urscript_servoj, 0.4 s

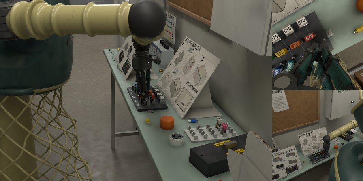R joints 97 16 70 123 82 74 129, 502 105 950, 8 -4 -100, -37 -93 1, 12. Torso joints 741. Camera 741 -1325 1532, -17 91 -38, 98 20 2
servoj([1.7003, 0.2761, 1.2149, 2.1449, 1.4356, 1.2936, 2.2592])
rq_move(227)
set_torso([0.741])

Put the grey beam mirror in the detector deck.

servoj([1.6918, 0.2842, 1.2170, 2.1394, 1.4424, 1.2831, 2.2451])
rq_move(254)
